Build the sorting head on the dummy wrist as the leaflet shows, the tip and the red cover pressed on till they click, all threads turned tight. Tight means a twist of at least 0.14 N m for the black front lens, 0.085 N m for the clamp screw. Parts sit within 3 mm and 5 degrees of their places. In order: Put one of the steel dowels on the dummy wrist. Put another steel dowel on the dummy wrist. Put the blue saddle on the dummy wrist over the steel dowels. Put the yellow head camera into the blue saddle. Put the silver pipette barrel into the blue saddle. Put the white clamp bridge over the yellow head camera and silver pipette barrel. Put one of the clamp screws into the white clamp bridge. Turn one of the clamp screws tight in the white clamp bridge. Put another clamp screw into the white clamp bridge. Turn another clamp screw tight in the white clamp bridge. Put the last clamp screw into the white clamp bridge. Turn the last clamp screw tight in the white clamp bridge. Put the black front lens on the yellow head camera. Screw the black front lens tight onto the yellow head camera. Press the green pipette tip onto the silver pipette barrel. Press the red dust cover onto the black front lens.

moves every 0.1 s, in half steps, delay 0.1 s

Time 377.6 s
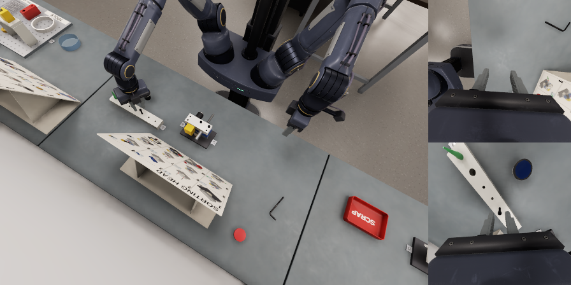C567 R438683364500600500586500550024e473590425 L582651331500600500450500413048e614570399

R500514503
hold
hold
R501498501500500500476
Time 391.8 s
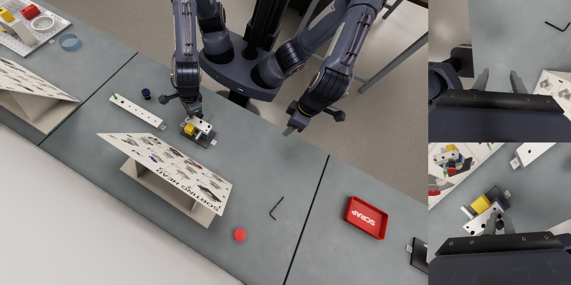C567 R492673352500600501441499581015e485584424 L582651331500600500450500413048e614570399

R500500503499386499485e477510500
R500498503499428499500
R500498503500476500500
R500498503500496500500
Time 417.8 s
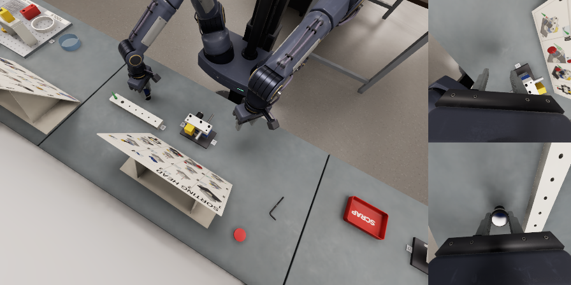C567 R440693390500600500465500406036e491584423 L537658335500600500404500472048e586574387

L370514515500572503500
L369514516500572503500
L374516516500566500500
L390520512500556500500
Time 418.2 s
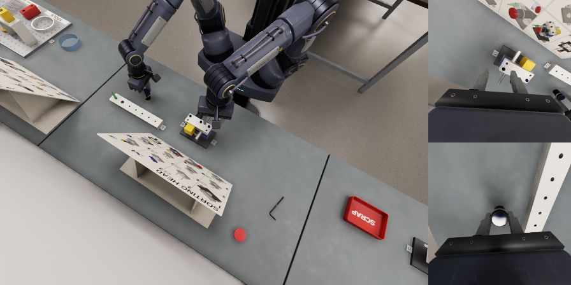C567 R440693390500600500465500406036e491584423 L508661338500600500403500524048e567582381

L421528509500542503500
L453534505500524503500
L480526503499510501500
L494516500
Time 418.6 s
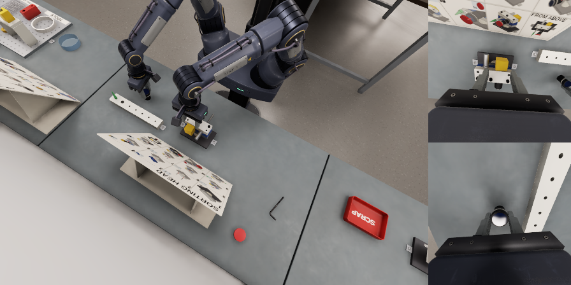C567 R440693390500600500465500406036e491584423 L493668340500600501413500549048e558590378

L503508500
L504506501
hold
hold
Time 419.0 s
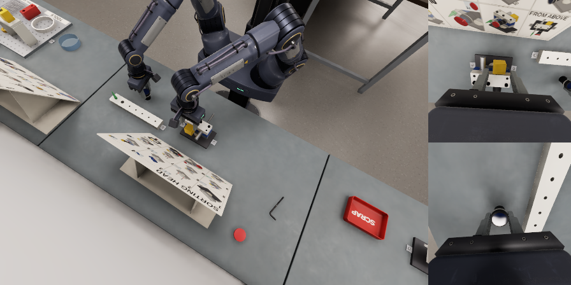C567 R440693390500600500465500406036e491584423 L492670340500600500413500550048e558590378

hold
hold
hold
L503498500
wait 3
L503510500500502500500
L503522500
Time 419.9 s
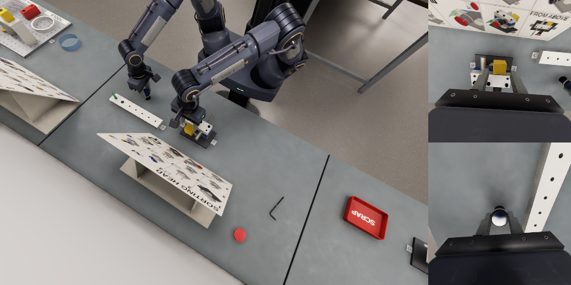C567 R440693390500600500465500406036e491584423 L493670339500600500413500550048e558590378

L504534501
L503538500
L503534500
L501528501500500500460
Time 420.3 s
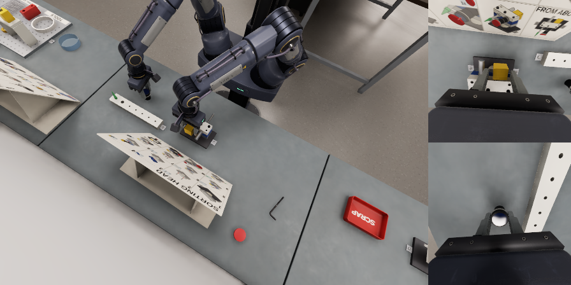C567 R440693390500600500465500406036e491584423 L493678339500600500413500550048e556592376

L500514503500500500460
L501504501499500501460
hold
L501498501500500500460
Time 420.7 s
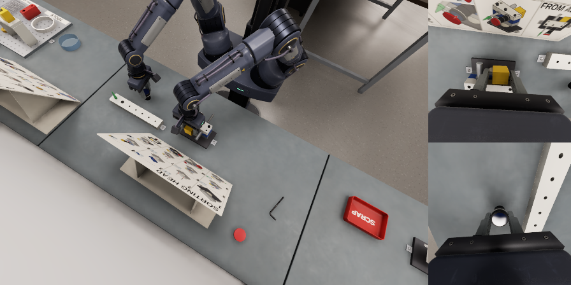C567 R440693390500600500465500406036e491584423 L493680339499600500414500550034e556592376

L503498500501500499466
R501496501 L503498500500500500500
R501482501500498500500
R504464501500490500500
